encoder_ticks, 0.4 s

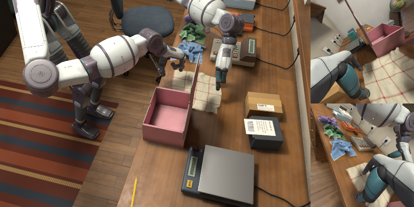R joints 71 45 -67 112 49 -56 17, 650 -62 825, 1 0 -100, 70 72 1, 46, tips 22 12 153, 21 103 155, 8 54 93. L joints 80 13 -51 59 75 -65 -46, 870 -48 838, 1 -5 -100, -28 96 -6, 46, tips 21 -12 154, 21 -103 155, 9 -55 93. Torso joints 475. Base. Camera 1005 -1024 1743, -28 60 -75, 91 42 0
2857,2565,1284,3325,2608,1413,2246,46,22,12,153,21,103,155,8,54,93,2960,2201,1463,2721,2905,1303,1522,46,21,-12,154,21,-103,155,9,-55,93,475,0,0,2048

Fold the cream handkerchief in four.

2875,2569,1273,3301,2683,1435,2151,45,22,13,153,21,103,155,8,54,94,2968,2191,1462,2699,2911,1295,1503,47,21,-12,154,21,-103,154,9,-55,93,475,0,0,2048
